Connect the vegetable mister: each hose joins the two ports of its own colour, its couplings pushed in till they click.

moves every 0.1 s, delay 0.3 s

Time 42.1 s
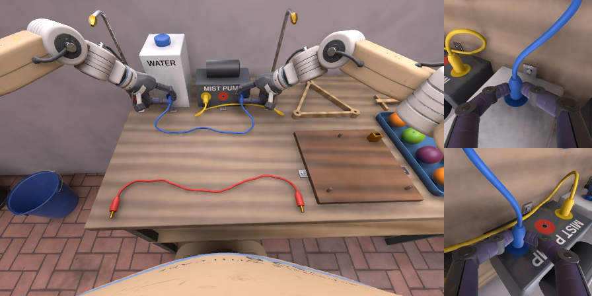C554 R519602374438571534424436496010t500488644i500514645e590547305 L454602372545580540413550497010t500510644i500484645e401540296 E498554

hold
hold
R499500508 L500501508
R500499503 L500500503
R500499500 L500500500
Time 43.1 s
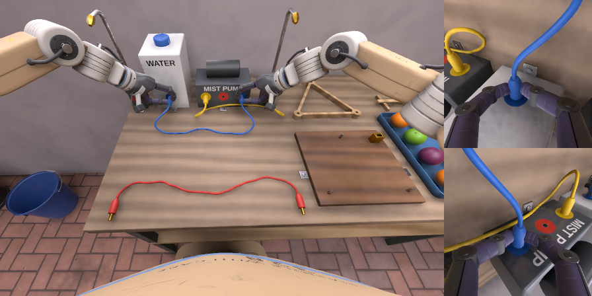C554 R519601372438571535424435496010t500488644i500514645e593548302 L455602370545579541414550497010t500510644i500484645e398541293 E498554

R500499500t500510495i500483493 L500499500t500490495i500517493
Rt500499500i500501500 Lt500501500i500499500
R500499499t500497500i500503500 L500499499t500503500i500498500
R503495492t500496500i500504500e507495499 L497494492t500504500i500496500
R508491483500499499500t500483501i500516500e516496495 L494489484500501500500t500520501i500485501
R512487473500494498500t500483501i500516500e521494492 L492486478500506501500i500482500
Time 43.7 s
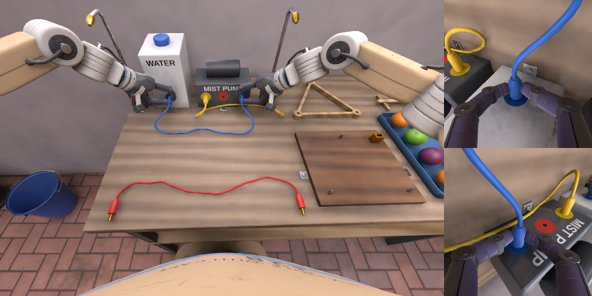C554 R519601372438570535424435496014t500486644i500516646e593548302 L455602370545579541414550497014t500512644i500482646e398541292 E498554

R515486467501488498500t500488501i500512500e522492492 L491486476500512502500t500514501i500490500
R516487465501479496500t500496501 L491487474501521504500i500498500
R516488463502471494500i500501501 L490488471501528505500
R515488463503467493500 L489489468501533505500
R516490463504465493500 L489489467502535505500
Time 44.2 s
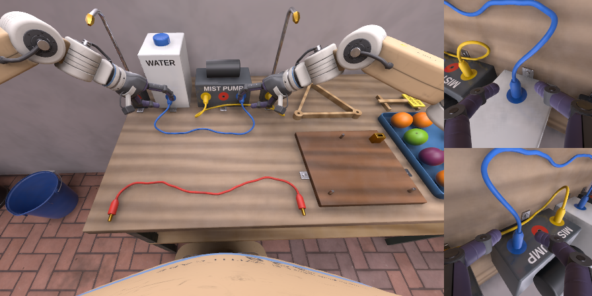C555 R524597361437572529423438487047t500468645i500532646e604544297 L451596361547580537413548507049t500532646i500466646e390537288 E498554

R515491464504465494500 L490491467503534504500
R514491464505465495500 L491492467504534504500e502481500
R513492464506465495500 L492493466504535504500
R512493464506465496500e491475503 L492493466504535504500
R512494465506465497500e491473502 L493494467504534503500
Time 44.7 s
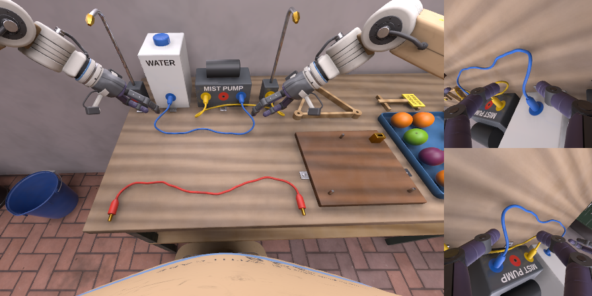C555 R532592342438578498437449442048t500468646i500532647e606534297 L446592345554583511427540556048t500532646i500468646e388529285 E498554

R512494466507465498500e491472500 L492495467505535502500e507479500
R512496468507466498500e490475500 L492497467505535501500
R511497469507467499500e491480500 L493497468505534501500
R511497469507466501500e492483499 L494498468506534500500e508482500
R511498470507466502500 L494499468506534499500e507481498
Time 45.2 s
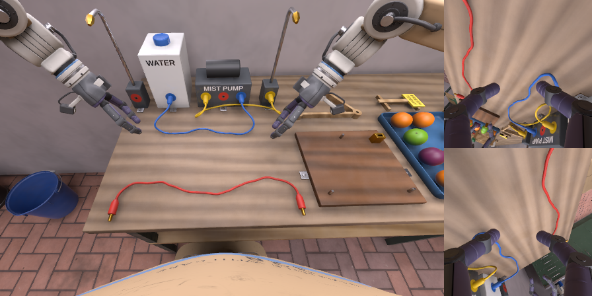C555 R539590324451583474481461410048t500468646i500532647e604521296 L441590328549586487472530591048t500532646i500468646e389519284 E498554

R510499472507467502500 L494499470505533499500
R509500473507466503500 L495500471505534498500
R509500474507465504500 L495501471505535497500
R508501475506466505500 L495502472504535497500
R508502477505466506500 L496502473504535497500
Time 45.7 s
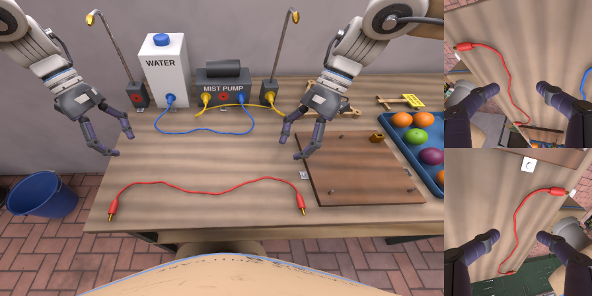C555 R545590310469587461537473411048t500468646i500532647e602514295 L438590312536588470529520594048t500532646i500468646e391511283 E498554

R507503480504467506500 L497503475503533496500
R506504482503466506500 L497504477503534495500
R505505485503466507500 L497506479502534495500
R504506489502467507500 L498507482502534494500
R503507492501469507500 L499507485501532495500
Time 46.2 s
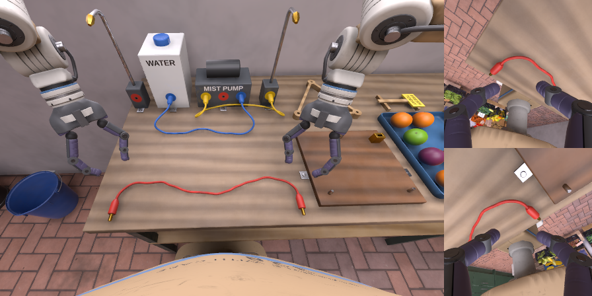C554 R549591299486589456583487446048t500468646i500532647e599510295 L435591299520589459578510561048t500532646i500468646e394507283 E498554

R502507496500474506500 L499507489501527495500
R501506499500480505500 L500506493500520496500
R500503500500489503500 L500503496500511498500
R500501499
hold
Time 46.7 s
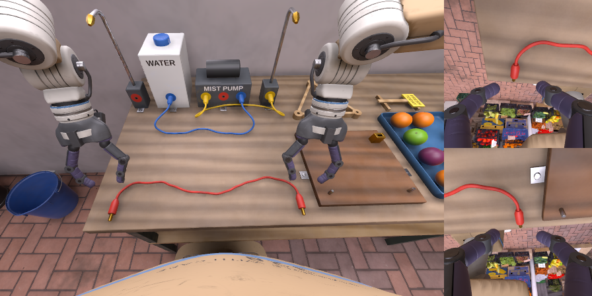C555 R551595295499589454600498495048t500468646i500532647e592508297 L433595292504589455599501511048t500532646i500468646e399505285 E498554

hold
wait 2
L501499499
R500498500 L501499500
hold
R500499499
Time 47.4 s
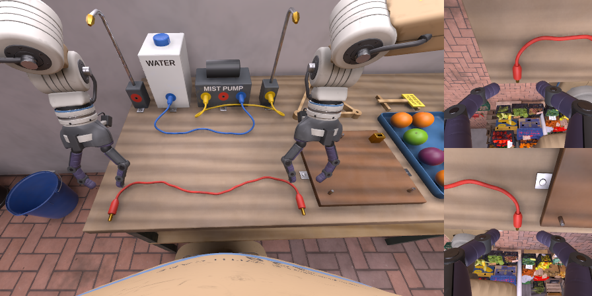C555 R551596295501589454600500502048t500468646i500532647e591508297 L434596291502589454600500505048t500532646i500468646e400505286 E498554

hold
hold
R500509492t500505500i500494500 L500508492t500496500i500505500
R500520486501499500500e502511504 L499519486500501500500
R500527483t500505500i500494500e502515505 L499526483t500496500i500505500e492521506
R500527483t500505500i500494500 L500526484501501500500t500496500i500505500e491526506
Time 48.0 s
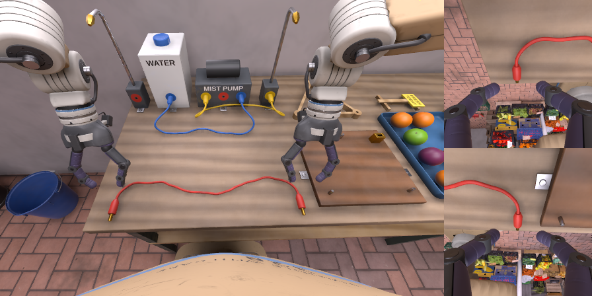C555 R551596295501589454600500502048t500468646i500532647e591509298 L434596292502589454600500505047t500532646i500468646e400506286 E498554

R501523485t500505500i500494500 L500522486501501500500t500496500i500505500e494523505
R501516489t500505500i500494500 L500516489t500496500i500505500e497515503
R501509494t500505500i500494500 L500509493t500496500i500505500e500508502
R500505496t500505500i500494500 L500504496t500496500i500504500e499505501
Rt500505500i500494500 Lt500496500i500504500
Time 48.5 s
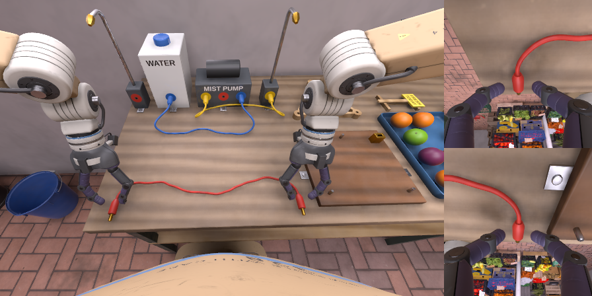C555 R551609288502589454600500503030t500477646i500523647e593517300 L433609284501589454600500503033t500525646i500476646e396515288 E498554

Rt500505500i500494500 Lt500496500i500504500
Rt500505500i500494500 L501499499t500496500i500504500
Rt500505500i500494500 Lt500496500i500504500
Rt500501499i500497499 Lt500496500i500504500
Rt500516492i500475487 Lt500496500i500504500
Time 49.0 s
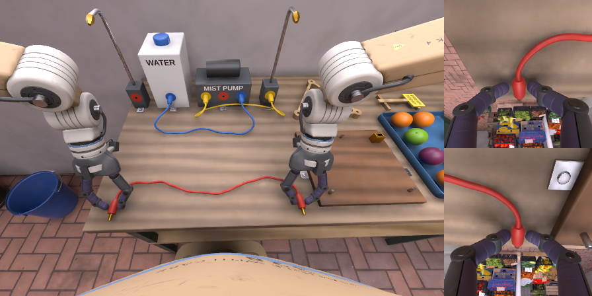C554 R551610287502589455600500503017t500484646i500517647e593517300 L433611283502589455600500503021t500519646i500482646e395516288 E498554

Rt500530482i500456470 Lt500499500i500501500
Rt500539472i500448454 L500499499t500485493i500524489
R501497499t500538473i500449456 L500496499t500470482i500543471
R501492499t500537474 L500492499t500466477i500547463
R500484499t500535477i500450460 L501483499t500472483i500540472
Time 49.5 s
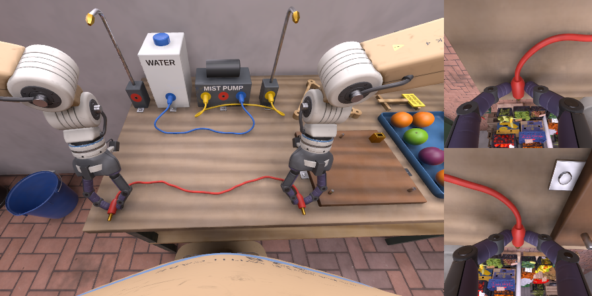C554 R551611287501589455600500503011t500487645i500514646e593517300 L433611283502589455600500503015t500516646i500485647e395516288 E498554

R500477499t500530482i500455468 L501477498t500478489i500533480
R500475498t500525487i500461476 L500475498t500484493i500527486
R500477498t500520491i500468483 L500477499
R500485499t500517492i500472486 L500485499
hold
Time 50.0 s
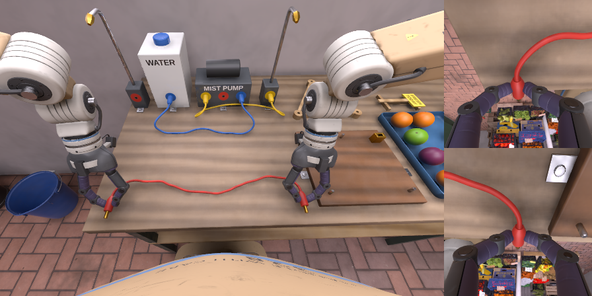C555 R551604287501589455600500503011t500487644i500514646e595512298 L433604283502589455600500503011t500514645i500486646e394511285 E498554

hold
hold
hold
hold
R499497499500501500500 L502497499499499500500
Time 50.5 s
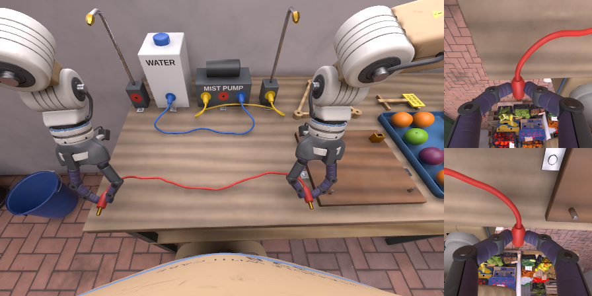C554 R551599287501589455600500503012t500486645i500514646e595510297 L433599283502589455600500503011t500514645i500487646e394509284 E498554

R492488502496507499500 L508488503496492501500
R484478506492515499500 L515478507492484501500
R476471510488524499500 L518471511488477500500
R473469513485529500500 L518469514485472499500t500480490i500529483e509495503
R473470515484531502500t500523488i500467481 L515471517484469498500t500476487i500535478e504497501
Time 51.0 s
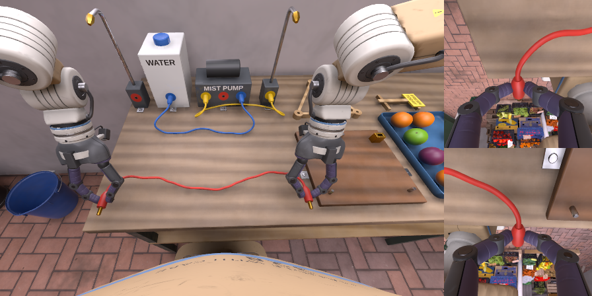C554 R549597287499587452600499496012t500486645i500514646e594510297 L435596284504587452599501510011t500514645i500487646e396509285 E498554

R474474517484532503500t500527485i500462476 L511474518485468496500t500473484i500539473e496504500
R476479518485532505500t500530482i500457470 L507479518486467494500t500469481i500543468
R477482519487533506500t500533479i500453465 L503482519487467494500t500470482
R478485520489534507500t500536475i500450459 L500486521489467493500t500475487i500537476
R479488522491535506500t500537474i500449456 L499488522491466493500t500481491i500530483
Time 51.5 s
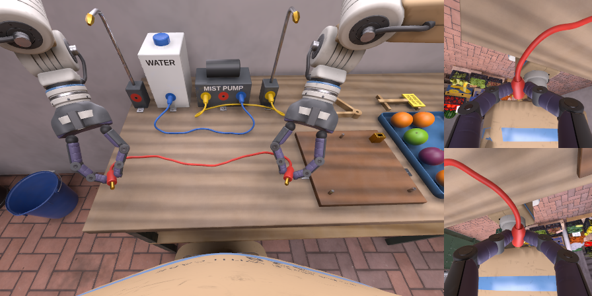C555 R534582295468572439585493448011t500487645i500514646e597516298 L443582293536572441582506557010t500514645i500487646e393510284 E498554

R479491523492535506500 L496491523493465494500
R479493524494535506500 L494493523494464495500
R480496526496536504500 L492496525495464496500t500477488i500535479
R481498527496537502500 L491498527496463498500t500481490i500529483
R482500528496537500500 L490501528497463500500t500477488i500534479
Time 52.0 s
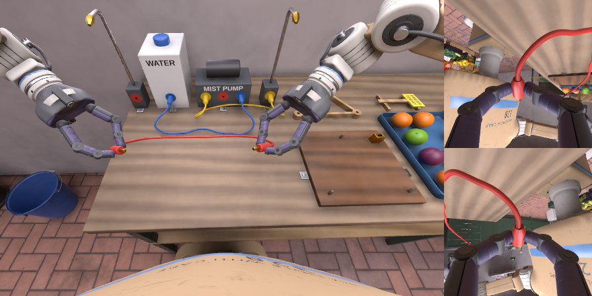C555 R522576307430557458543487411010t500487644i500514646e613533292 L444576305573558463537512592011t500514645i500487646e375525273 E498554

R483502528497537498500e502506499 L490503528496464502500t500473485i500539474
R483505529496536496500 L490505529495464504500t500469481i500543468
R483507530495536495500 L490507530494464506500t500466478i500547462
R485510530493534493500 L490509530492466506500t500463474i500550456
R487512530491534492500 L491512531490466507500t500464475
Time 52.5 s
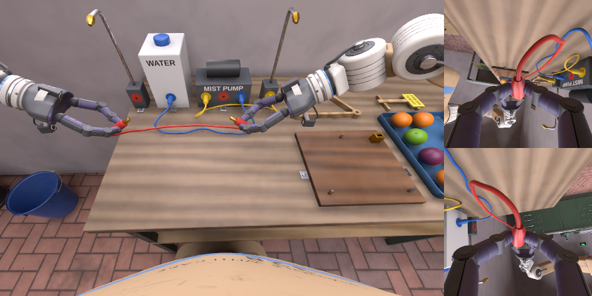C554 R512576323418556505481481404010t500487644i500514646e617540290 L439577321582556510475520595011t500514645i500487646e364535257 E498554

R488515532489534492500 L490515532488466507500
R489516532488533493500 L491516532487467506500
R491519532487533494500 L491519532485468504500
R492522534485533495500 L492522534484467503500
R495524535485531497500 L493525534484469502500e528498541
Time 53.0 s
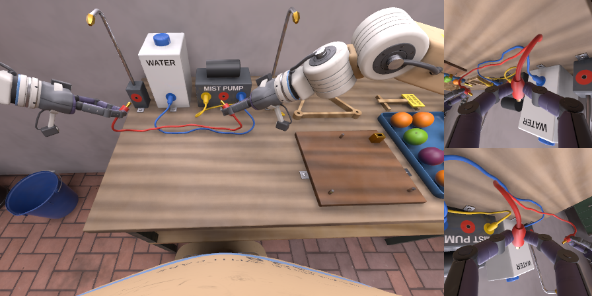C554 R506583341438569538429472436010t500487644i500514646e599536301 L432583338558569542424528559010t500513644i500487645e366535261 E498554

R497526533486529499500 L494526533485472501500e531498540
R500524527490520499500 L495523528490480500500
R501519520495511499500 L497519520495489500500
R501510512 L499510511498495501500
L501503503t500466478i500548460
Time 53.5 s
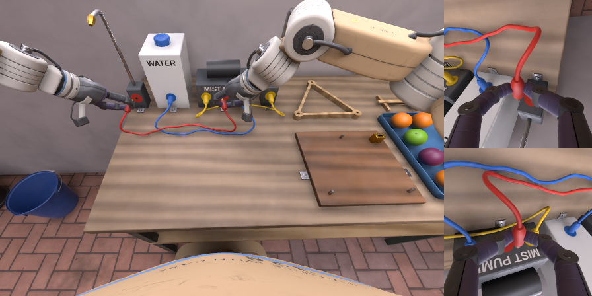C555 R503597358464583543407465490010t500487644i500514646e576537306 L427597356533583545406535504010t500513644i500487645e379535278 E498554

R501499499501500500500t500532479i500453463 Lt500471483i500543468
Rt500527484i500458472 Lt500476487i500537475
Rt500522489i500465479 Lt500482491i500530482
Rt500517492i500472485 Lt500484493i500527486
hold
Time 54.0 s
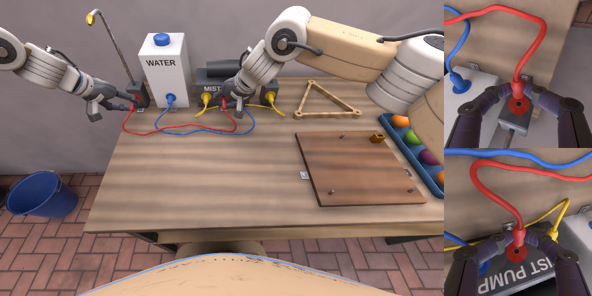C555 R503601363468584543406466497010t500487644i500514646e573538306 L426601360529585545406534496010t500513644i500487646e381536280 E498554

L502498499
hold
hold
hold
R501499500505501500500 L501499501505498500500
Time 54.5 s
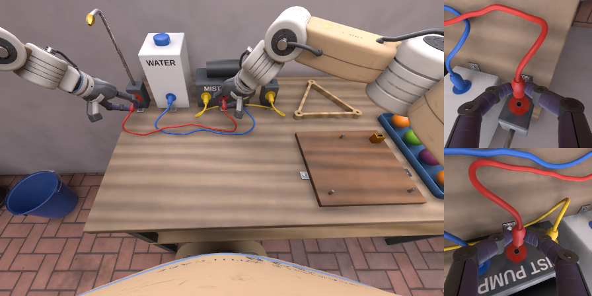C555 R503601363468584543406466497011t500486645i500514646e573538306 L426601360529585545406534497011t500515645i500487646e382536281 E498554

R502500503509502500500 L501499503508497500500
R502500505508502501500 L501499505507497500500t500480491i500529484
R501499507 L501498507t500482492i500526486
R501499507 L501498507
R501499507 L501498507
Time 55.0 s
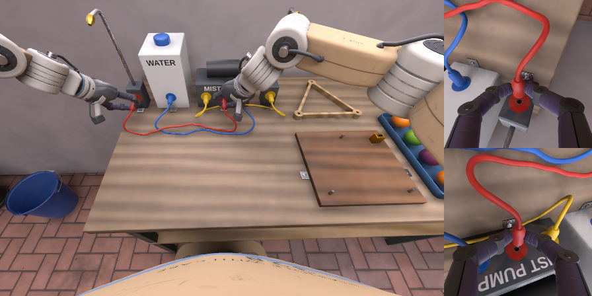C555 R503601365468580551406466495011t500486645i500514646e575539306 L426601362528581552406535496011t500515645i500487646e380538279 E498554

R501498507 L500498507
R501498508 L501498508
R501499510t500520490i500469483 L501498511t500480491i500529484
R501499513t500524487i500464478 L501500513t500476487i500534479
R500500514t500528484i500460473 L501501513t500472484i500539474
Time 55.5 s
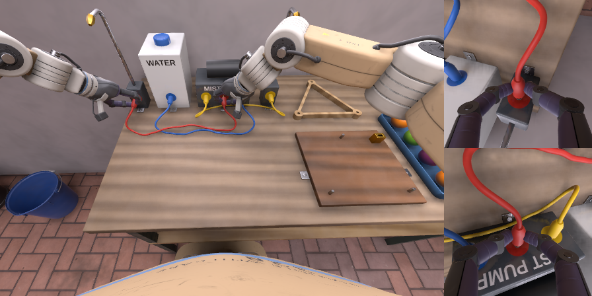C554 R503601369468580551406466495011t500486645i500514646e573540306 L426601366528581552406535496011t500515645i500487645e382538282 E498554

R501499515t500531481i500455468 L500499514t500469481i500542469
R500500516t500534477i500452462 L501500516t500466478i500546464
R501500517t500537474i500449457 L501500517t500463475i500549458
R501500516
Lt500464475
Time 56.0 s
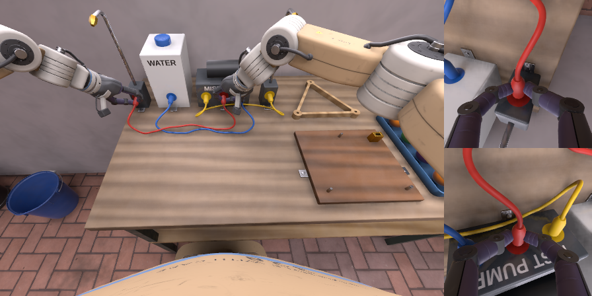C554 R503601373468580550406466495010t500487644i500514645e569540308 L426601372528581552406535496010t500514644i500487645e386539287 E498554

Li500549459
hold
R500500512 L501500512
R500500507 L501500507
R500499502 L501499502
R501499499 L501499499
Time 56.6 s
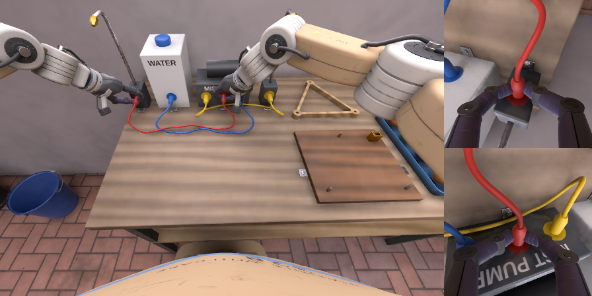C554 R503601375468580550406466495010t500488644i500514645e568540309 L426601372528581551406534496010t500513644i500487645e386539288 E498554

R501499496501501500500e505498500 L501499496
Re503496500
R501498497
hold
hold
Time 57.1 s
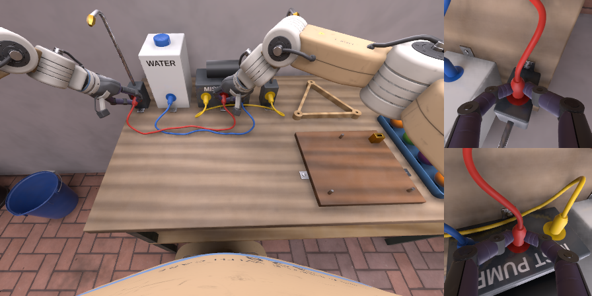C554 R503601371468580551406466495010t500488644i500514645e571539306 L426601369528581552406535496010t500513644i500487645e383539283 E498554

R501499498t500528484i500459473 L501499498t500471483i500541472
R501499499t500510496i500484494 L501499499t500489495i500516493
Rt500499500i500501500 Lt500501500i500499500
R501498498t500497500i500503500 L501498498t500503500i500498500
R504492494t500496500i500504500 L499492494t500504500i500496500
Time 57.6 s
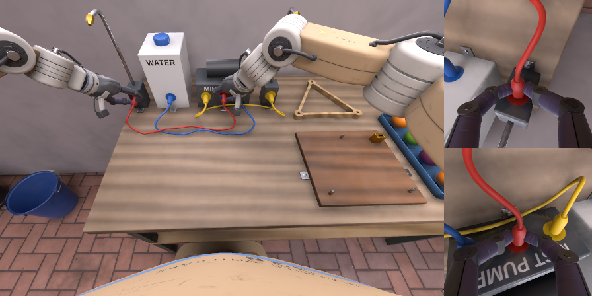C555 R503601371468580551406466495011t500487644i500514646e571538306 L426601368528580552406535496011t500514644i500487645e383538282 E498554

R507483489t500482500i500517500 L496483489t500518501i500482501
R512471480500500498500t500472501i500527500 L492470480500500502500t500527501i500469500
R514464473499500496500t500477501i500523500 L489462472499500504500t500522501i500476501
R516459468499500494500i500513500e508467497 L488458467499501506500i500487500e487475484
R517456465499500492500t500497500e506454493 L487456464499501508500
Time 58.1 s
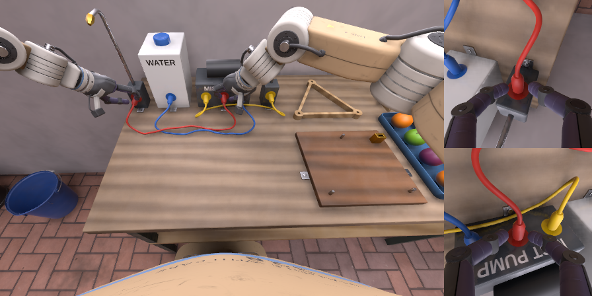C555 R506595367469580551406466496045t500469645i500530646e575535305 L424595364527581552406534496045t500532646i500470646e380536279 E498554

R517457464498500491500e502446489 L487458463499500509500
R517460464498500492500e500445485 L488460463498500508500e493472484
R515468470498501493500e500455484 L490467469498500506500e496473485
R512476476498501495500e500467486 L493476475498501505500e497478487
R507486486499500497500e499482492 L497486486
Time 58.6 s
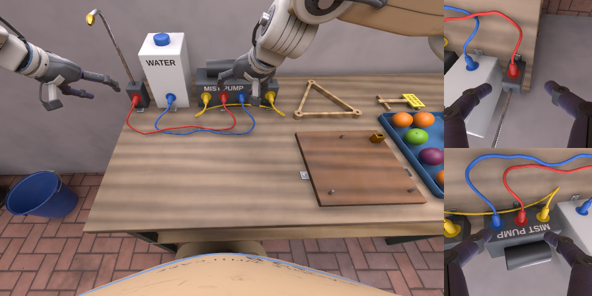C555 R514575350479584551403478496069t500457646i500542646e579513301 L417575347517584552402522496069t500543646i500457646e373523269 E498554

Re499494497 L500494495
hold
hold
hold
hold
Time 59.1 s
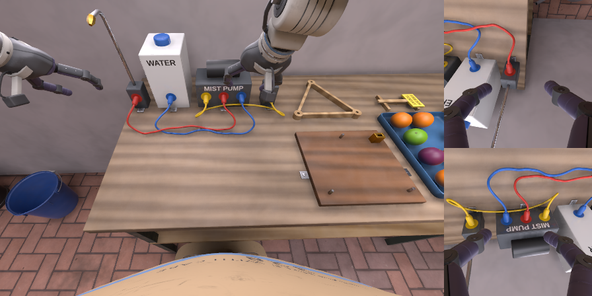C554 R517568344483585550402483496069t500457646i500542646e579503298 L414569341514585550402518497069t500543646i500457646e372517266 E498554

R501498498 L502498498
L502497498
hold
hold
hold
hold
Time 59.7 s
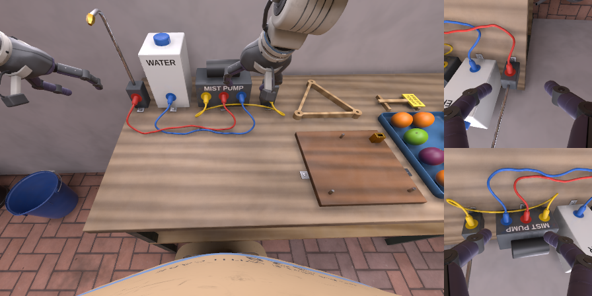C554 R517568344483585550402483496069t500457646i500542646e579503297 L415568341514585550402518497069t500543646i500457646e372517266 E498554

hold
hold
hold
hold
hold
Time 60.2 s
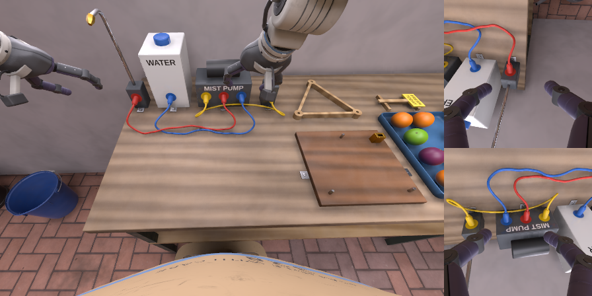C554 R517568344483585550402483496069t500457646i500542646e579503297 L415568341514585550402518497069t500543646i500457646e372517266 E498554

hold
hold
hold
hold
hold
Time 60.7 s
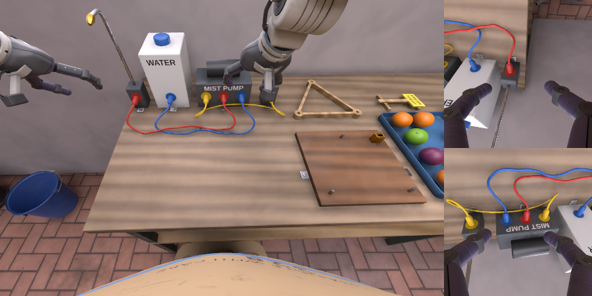C554 R517568344483585550402483496069t500457646i500542646e579503297 L415568341514585550402518497069t500543646i500457646e372517266 E498554

done
